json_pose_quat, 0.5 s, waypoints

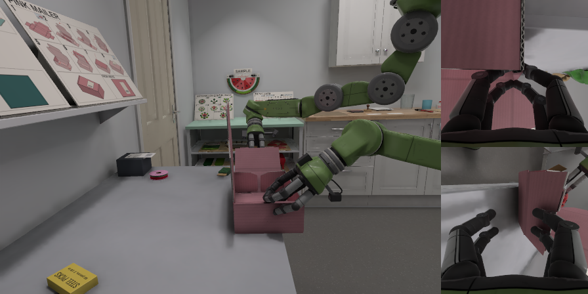R 548 -264 944, 0 75 -66, -3 66 75, 61, tips 18 -39 147, 18 38 147, -18 39 147, -18 -39 147. L 524 101 938, 80 1 -60, -2 100 0, 3, tips 17 13 146, 18 -6 146, -18 -6 146, -18 3 145. Base. Camera 588 723 1215, 9 -97 -22, -100 -8 -4
{"right": {"position": [0.548, -0.264, 0.944], "rotation": [0.007, -0.012, 0.912, 0.411], "gripper": 0.061, "thumb": [0.018, -0.039, 0.147], "index": [0.018, 0.038, 0.147], "middle": [-0.018, 0.039, 0.147], "ring": [-0.018, -0.039, 0.147]}, "left": {"position": [0.524, 0.101, 0.938], "rotation": [0.445, -0.007, 0.895, 0.002], "gripper": 0.003, "thumb": [0.017, 0.013, 0.146], "index": [0.018, -0.006, 0.146], "middle": [-0.018, -0.006, 0.146], "ring": [-0.018, 0.003, 0.145]}, "base": [0.000, 0.000, 0.000]}

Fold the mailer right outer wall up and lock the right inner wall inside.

{"right": {"position": [0.545, -0.210, 0.964], "rotation": [-0.006, -0.017, 0.906, 0.424], "gripper": 0.063, "thumb": [0.019, -0.039, 0.147], "index": [0.018, 0.040, 0.147]}, "left": {"position": [0.521, 0.102, 0.927], "rotation": [0.438, -0.006, 0.899, 0.004], "gripper": 0.000, "thumb": [0.018, -0.009, 0.135], "index": [0.018, 0.024, 0.127], "middle": [-0.018, 0.022, 0.128], "ring": [-0.018, -0.025, 0.127]}}
